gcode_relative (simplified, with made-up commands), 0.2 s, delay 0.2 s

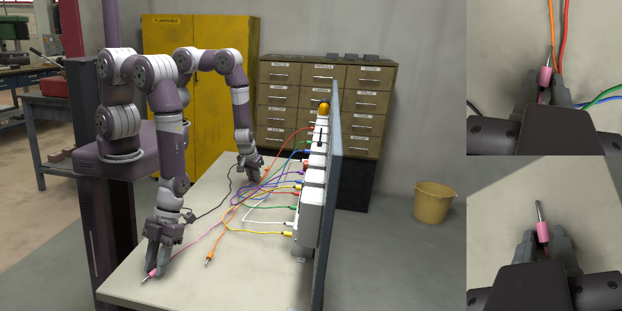R 265 -390 17, -9 -39 -91, -97 25 -1, 27. L 389 238 18, 14 37 -92, 94 -34 1, 22. Base. Camera 634 -1025 591, -24 91 -35, 96 27 2

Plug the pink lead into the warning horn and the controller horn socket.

G4 P0
